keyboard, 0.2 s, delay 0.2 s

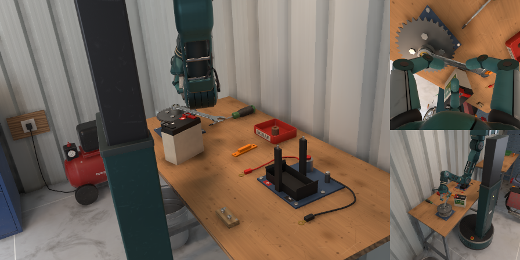R -61 429 1234, 10 100 -1, 69 -8 -72, 46, tips 0 -31 136, 27 16 136, -27 15 136. Base. Camera 573, -4 41 91, 99 11 0

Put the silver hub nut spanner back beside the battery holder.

> a12 f12 w9 j1 x1
